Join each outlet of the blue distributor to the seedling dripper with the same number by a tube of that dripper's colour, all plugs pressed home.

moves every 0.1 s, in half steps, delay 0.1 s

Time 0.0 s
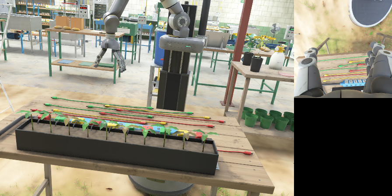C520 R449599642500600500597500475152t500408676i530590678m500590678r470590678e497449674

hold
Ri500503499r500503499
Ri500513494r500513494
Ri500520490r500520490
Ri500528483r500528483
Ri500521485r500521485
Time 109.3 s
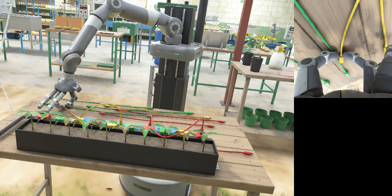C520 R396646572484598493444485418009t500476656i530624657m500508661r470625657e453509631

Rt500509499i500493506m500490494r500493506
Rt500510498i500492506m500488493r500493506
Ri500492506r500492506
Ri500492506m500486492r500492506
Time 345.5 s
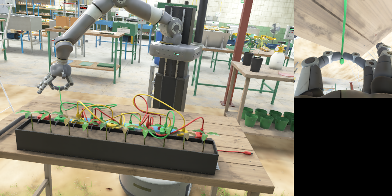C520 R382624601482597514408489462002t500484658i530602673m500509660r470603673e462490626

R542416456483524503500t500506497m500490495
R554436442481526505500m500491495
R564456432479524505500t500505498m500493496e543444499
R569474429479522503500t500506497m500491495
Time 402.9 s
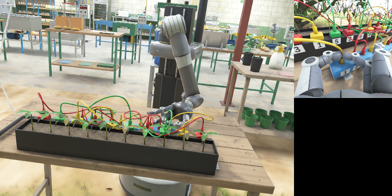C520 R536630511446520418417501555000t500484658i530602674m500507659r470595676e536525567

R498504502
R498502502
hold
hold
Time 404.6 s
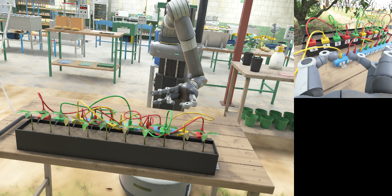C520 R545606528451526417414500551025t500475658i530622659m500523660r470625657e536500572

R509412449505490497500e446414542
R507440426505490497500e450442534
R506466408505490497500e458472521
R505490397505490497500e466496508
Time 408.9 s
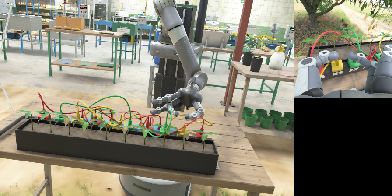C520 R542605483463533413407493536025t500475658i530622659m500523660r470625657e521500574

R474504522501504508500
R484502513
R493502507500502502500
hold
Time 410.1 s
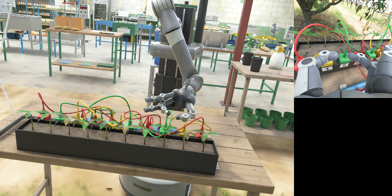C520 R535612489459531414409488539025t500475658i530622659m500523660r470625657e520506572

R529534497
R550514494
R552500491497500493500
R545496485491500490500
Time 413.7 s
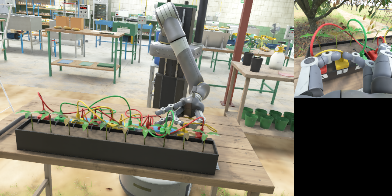C520 R546615481463528412408500539003t500482659i530609669m500508661r470610668e525513570

R500522502m500491495r500492504
R499532504t500507496m500489494r500492504
R499538504502500498500t500508496m500488493r500493504
R499542504t500509496m500487493
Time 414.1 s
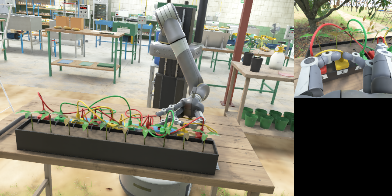C520 R546615480463526411408500539004t500482659i530606672m500509660r470600673e526515569

R500544502t500510495m500486493r500495503
R500544500t500511494m500486493
R500540500
R500526500e490510500
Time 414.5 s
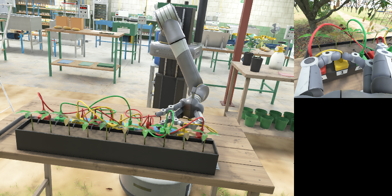C520 R546615480462525411408500539002t500482659i530606672m500507658r470599674e526515569

R500514500e489500502
R500506500
R500502500
R500500498
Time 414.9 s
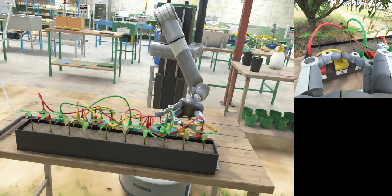C520 R546615480462528412408500539002t500482659i530606672m500507659r470598675e524514570

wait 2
R500500500t500510494i500503498m500488494r500498501
R498498500t500505496i500509494m500496497r500506497
Rt500498497i500509493m500509500r500513493
R499498504t500494499i500515488m500516501r500523485
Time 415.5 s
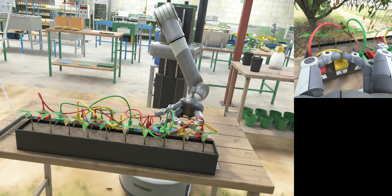C520 R546615480463528412408500539002t500481659i530609670m500507659r470601673e524513570

R502498523t500493499m500517502r500521485
R505496543t500494499i500512490m500510501
R499492555502498500500i500508493
R492488558506498503500i500507494
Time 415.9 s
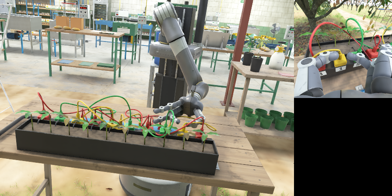C520 R546614487463528411408500538024t500475658i530618663m500523660r470623658e523511571

R488472559507498505500t500499500i500507494
R490452557509496506500t500501501
R497436552509496508500r500502499
R502432547509498508500
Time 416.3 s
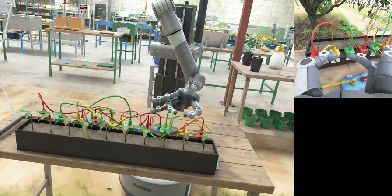C520 R544606499465532412407494535026t500474658i530624658m500523660r470624657e520497575

R506442536507498505500
R504456525
R502476514e496478511
R499492504
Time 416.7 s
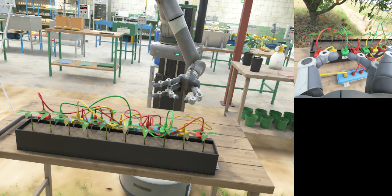C520 R545595507465534413406490534025t500475658i530625657m500523660r470624657e520486581

R500498500
hold
hold
hold
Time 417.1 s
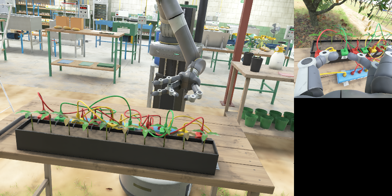C520 R545594507465534413406490534025t500475658i530625657m500523660r470624657e520486581

hold
hold
hold
hold
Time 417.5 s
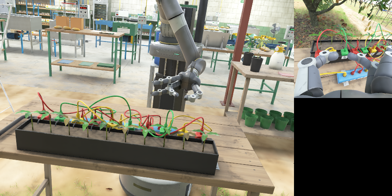C520 R545594507465534413406490534025t500475658i530625657m500523660r470624657e520486581

hold
hold
R503486517502500498500t500492500m500508500
R506470534507500495500t500488500m500512500
R510454546512502490500
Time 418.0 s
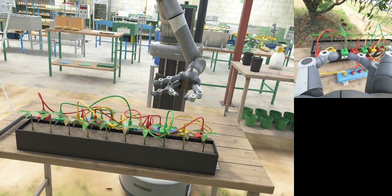C520 R545592509465536413406491534032t500472658i530625657m500527660r470624657e519482583

R511446555515502484500
R511446557517502483500e485414577
R511450555517500483500t500499500
R509460542512500488500
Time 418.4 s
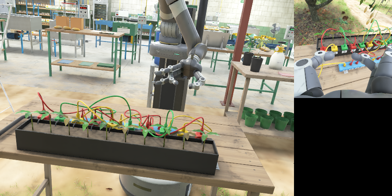C520 R548581521469549418406498534048t500463658i530625657m500535660r470624658e517464599

R507470530
R506484515502500498500
R501494506
hold
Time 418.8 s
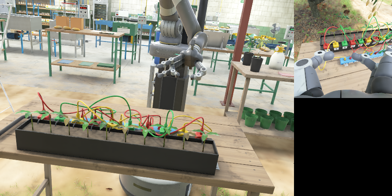C520 R550576527471553420406500534048t500463658i530625657m500535660r470624658e518458605

hold
hold
hold
hold
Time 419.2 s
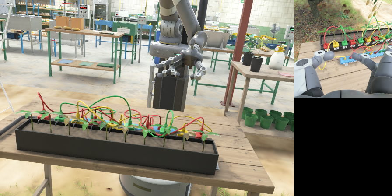C520 R549576527471553420406500534048t500463658i530625657m500535660r470624658e518458605

hold
hold
hold
hold
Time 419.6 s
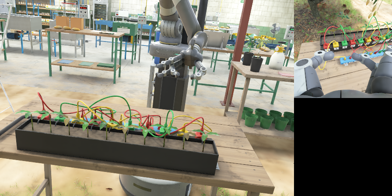C520 R549576527471553420406500534048t500463658i530625657m500535660r470624658e518458605

done
